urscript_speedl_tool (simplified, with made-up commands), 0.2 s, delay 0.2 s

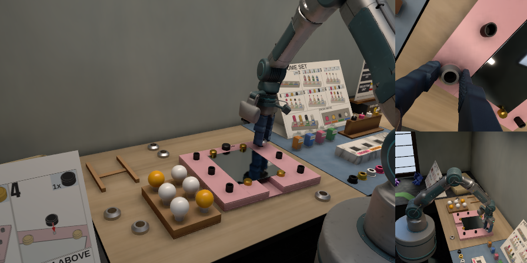R 231 461 1013, -7 99 -8, -63 -10 -77, 40. Base. Camera 514, 1 39 92, 100 -4 0

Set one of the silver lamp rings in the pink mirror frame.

speedl(in_tool([-0.003, -0.003, 0.036, 0.00, 0.00, 0.00]), a=5)
rq_move(170)
set_base([0.000, 0.000, 0.00])
